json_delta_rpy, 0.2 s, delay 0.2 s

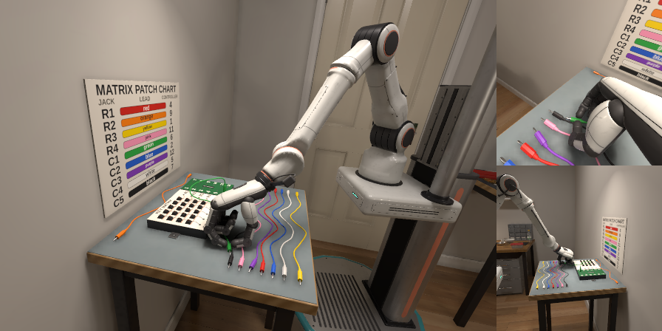R 626 375 0, 6 35 -94, 100 4 8, 2, tips 25 43 154, 27 72 157, 9 61 105, -14 57 94, -30 55 85. Base. Camera 587 861 413, 0 -94 -34, -100 -3 9

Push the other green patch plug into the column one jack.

{"arm": {"grip": 0.00, "thumb": {"thumb_x": 1.9, "thumb_y": 11.6, "thumb_z": -6.5}, "index": {"index_x": 2.2, "index_y": -9.9, "index_z": -8.0}, "middle": {"middle_x": 0.0, "middle_y": 0.0, "middle_z": -2.4}, "ring": {"ring_x": 0.0, "ring_y": 0.0, "ring_z": -2.0}, "little": {"little_x": 0.4, "little_y": 0.9, "little_z": -2.3}}}
